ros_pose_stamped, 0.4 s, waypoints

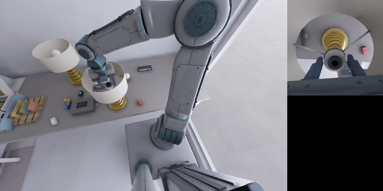R 362 258 222, 0 -1 -100, 16 -99 1, 58. Base. Head -12 59. Camera -9 135 657, 51 -11 -85, -21 -98 0
pose: {position: {x: 0.3616, y: 0.2578, z: 0.2221}, orientation: {x: 0.997, y: 0.078, z: 0.000, w: 0.003}}
gripper: {position: 0.0579}
base: {forward: 0.0000, left: 0.0000, turn_left: 0.000}
head: {pan: -0.216, tilt: 1.024}

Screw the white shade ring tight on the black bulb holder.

pose: {position: {x: 0.3619, y: 0.2587, z: 0.2221}, orientation: {x: 0.996, y: 0.086, z: 0.000, w: 0.002}}
gripper: {position: 0.0523}
head: {pan: -0.218, tilt: 1.021}
